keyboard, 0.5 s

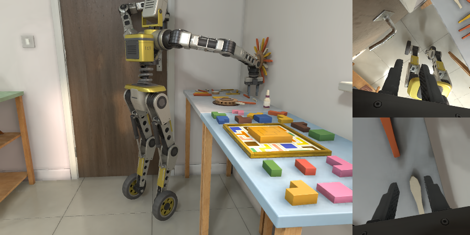R 528 279 1682, 7 99 10, 100 -7 -2, 42. L -110 -155 2034, 0 100 0, 71 0 -70, 28. Base. Camera 1145, 0 26 97, 100 0 0

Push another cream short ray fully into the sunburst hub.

R> f15 s1
